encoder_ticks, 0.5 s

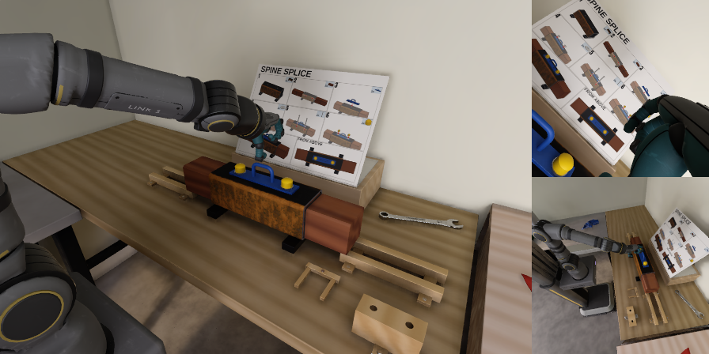R joints 6 -6 -11 117 50 18 -59, 524 -81 1082, 37 0 -93, 93 -1 37, 33, tips 13 8 92, 13 70 92, 5 37 62. Torso joints 511. Base. Camera 18 -418 1348, 72 50 -48, 57 -82 -2
2112,1981,1919,3374,2622,2252,1381,33,13,8,92,13,70,92,5,37,62,511,0,0,2048

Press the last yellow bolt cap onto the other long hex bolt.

done
